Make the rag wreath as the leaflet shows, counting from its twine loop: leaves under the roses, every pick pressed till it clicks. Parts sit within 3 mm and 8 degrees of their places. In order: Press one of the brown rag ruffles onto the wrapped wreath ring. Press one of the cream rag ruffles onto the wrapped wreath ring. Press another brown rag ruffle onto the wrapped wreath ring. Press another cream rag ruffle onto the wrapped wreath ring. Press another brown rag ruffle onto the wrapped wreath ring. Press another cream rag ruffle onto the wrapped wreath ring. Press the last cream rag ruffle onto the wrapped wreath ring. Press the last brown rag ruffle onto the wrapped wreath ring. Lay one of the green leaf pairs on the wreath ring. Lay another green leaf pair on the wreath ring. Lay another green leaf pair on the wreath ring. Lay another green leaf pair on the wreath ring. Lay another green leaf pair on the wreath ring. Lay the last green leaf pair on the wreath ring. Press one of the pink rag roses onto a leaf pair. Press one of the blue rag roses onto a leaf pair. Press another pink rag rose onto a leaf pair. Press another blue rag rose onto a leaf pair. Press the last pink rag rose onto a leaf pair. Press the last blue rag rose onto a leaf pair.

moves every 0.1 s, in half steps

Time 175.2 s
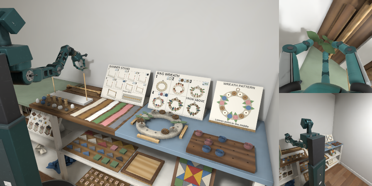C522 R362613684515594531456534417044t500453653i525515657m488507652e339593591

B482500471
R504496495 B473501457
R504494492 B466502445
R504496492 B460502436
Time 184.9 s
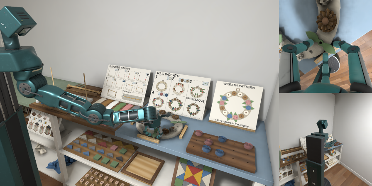C522 R519657483507595530477531408051t500453653i530517655m483510652e446612458

Ri499499499m495503501
Ri498499499
Ri498499498
Ri498499499
Ri498499499
hold
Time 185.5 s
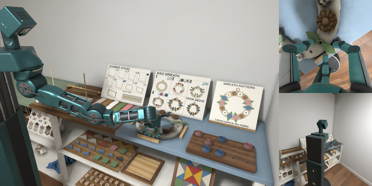C522 R519657483507595530477531408052t500453653i527516653m478513653e446612458

hold
R500484500
R500464500
R500442500498502501500
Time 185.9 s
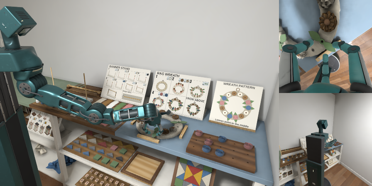C522 R519651483507595530477530408052t500453653i527516653m478513653e446612458

R496428505497506500500
R485426529497512500500
R467436556497516500500
R454456581498516501500
